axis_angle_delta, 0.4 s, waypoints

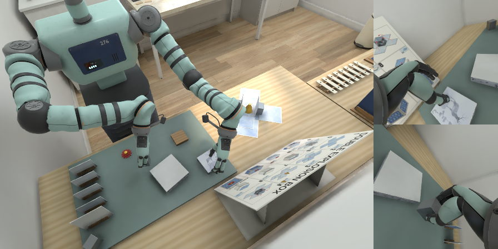R 493 -27 86, -7 -25 -97, 91 -42 4, 24, tips 13 20 104, 17 57 105, 4 57 105. L 637 189 86, -12 -35 -93, -92 40 -3, 51, tips 13 -8 104, 18 -71 105, 4 -71 105. Base. Camera 881 -9 740, -54 25 -80, 49 87 -7

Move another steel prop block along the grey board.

right position: -5.5 4.9 -1.7; rotation: -0.16 0.85 0.51 0.5; gripper: 0.9; thumb: 0.2 2.6 -0.9; index: 0.0 -1.9 -0.6; middle: 0.0 -0.9 -0.3
left position: 0.0 0.0 0.0; gripper: 5.2; thumb: 0.0 0.0 0.0; middle: 0.0 0.0 0.0
base: 0.0 -0.1 0.0
